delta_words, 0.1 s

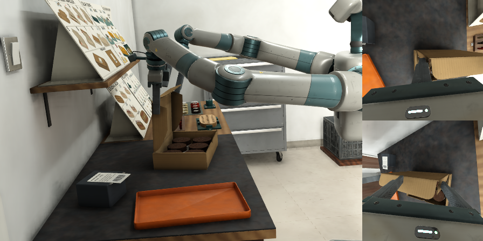R -64 257 1680, -29 85 -44, 28 51 81, 125. L -112 290 1436, -10 96 27, 6 -27 96, 0. Base. Camera 519, -2 23 97, 100 8 0

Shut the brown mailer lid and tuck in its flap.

R right 19 down 4 near 8 tipnear 1 tipleft 2 close 1 L right 21 down 5 tipaway 2 cw 1 tipleft 1
